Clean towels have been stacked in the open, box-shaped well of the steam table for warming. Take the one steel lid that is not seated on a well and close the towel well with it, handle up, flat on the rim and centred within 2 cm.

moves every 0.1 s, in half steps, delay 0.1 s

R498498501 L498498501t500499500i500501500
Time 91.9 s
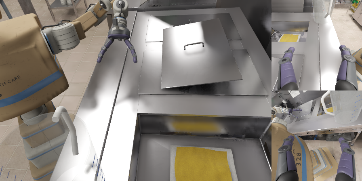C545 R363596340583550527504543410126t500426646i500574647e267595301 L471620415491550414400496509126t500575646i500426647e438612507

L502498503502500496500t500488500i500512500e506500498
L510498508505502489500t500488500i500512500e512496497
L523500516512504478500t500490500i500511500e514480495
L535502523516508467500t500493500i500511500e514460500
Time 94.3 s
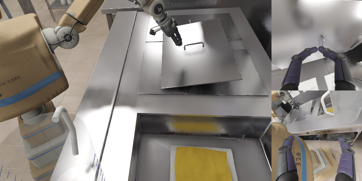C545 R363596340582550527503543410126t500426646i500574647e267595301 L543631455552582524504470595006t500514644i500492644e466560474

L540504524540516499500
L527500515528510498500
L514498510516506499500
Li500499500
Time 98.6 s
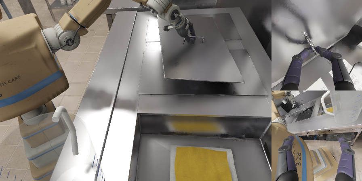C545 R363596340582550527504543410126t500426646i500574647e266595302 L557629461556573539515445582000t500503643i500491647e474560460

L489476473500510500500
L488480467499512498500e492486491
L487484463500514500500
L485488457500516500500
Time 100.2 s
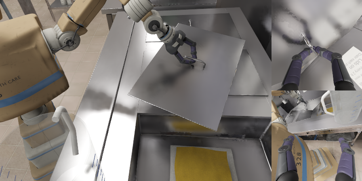C545 R363596340582550527504543410126t500426646i500574647e267595302 L547626412568573500559445559000t500503643i500491647e471554454

L481492397498538501500
L483494396498540501500
L487494395499540498500e519514463
L491492397497538499500e519516461
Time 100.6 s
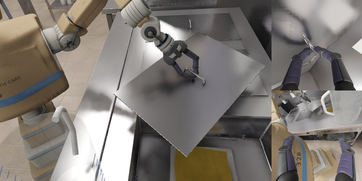C545 R363596340582550527503543410126t500426646i500574647e267595302 L544626390565573482573445540000t500503644i500491647e473554447

L494492402497536499500e516514456
L496492408497534499500e512512451
L500492411500532500500e510514447
L503492418498530501500e509514446
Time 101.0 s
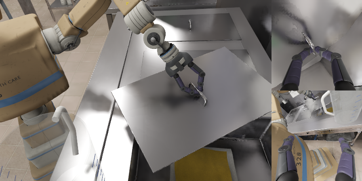C545 R363596340582550527503543410126t500426646i500574647e267595302 L543626368559573466581445521000t500503644i500491647e476557439

L505492422497528499500e511518444
L505494429497526499500e514526452
L506498433499524498500e515534451
L509504441499520498500t500496498e512534451
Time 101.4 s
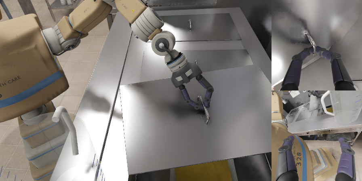C545 R363596340582550527503543410126t500426646i500574647e267595302 L545626351551573455584445504000t500503644i500491647e478560429

L507508447497518499500e507528449
L506514452497518499500e506530452
L504518459499516498500e506532455
L503522464500512500500e505536458
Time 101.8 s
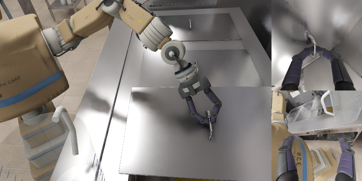C545 R363596340582550527503543410126t500426646i500574647e267595302 L547629339544573448583445493000t500503644i500491647e479566419

L503524469500510500500
L502526477497508499500
L500526483497506499500
L499526491499504498500
